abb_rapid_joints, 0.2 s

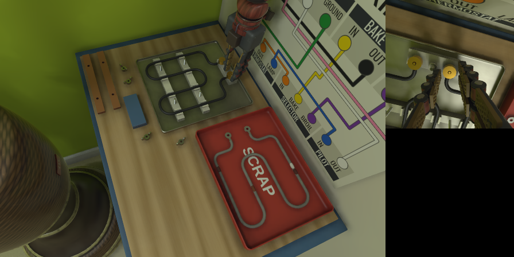R joints -9 44 21 58 0 56 167, 775 120 72, 0 0 -100, 39 -92 1, 30. Torso joints 261. Camera 473 -305 651, 19 41 -89, 95 -30 7
MoveAbsJ [-9.2,44.5,20.9,57.9,-0.3,56.0,166.7], vmax, fine, tool0;
g_MoveTo 30.1;
Set_torso [261.1];

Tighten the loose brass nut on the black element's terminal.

MoveAbsJ [-9.2,44.0,20.6,58.0,-0.3,56.8,149.7], vmax, fine, tool0;
